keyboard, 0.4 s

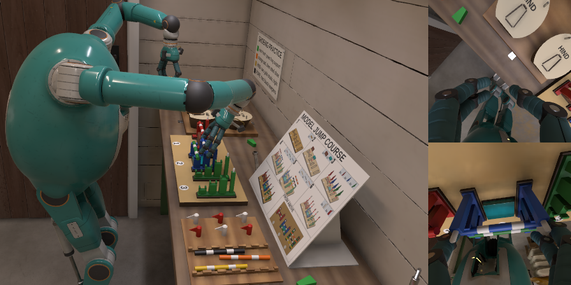R 21 590 1240, -49 87 -7, 8 -3 -100, 116, tips 0 -69 146, 12 71 146, -12 57 149. L -149 496 1647, 1 100 0, 80 -1 -60, 28, tips 0 23 145, 12 -22 146, -12 -22 147. Base. Camera 685, 4 42 90, 100 -9 0

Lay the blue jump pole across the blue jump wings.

R> z8 thumb 0 -10 -1 index 0 13 -2 middle 0 4 0
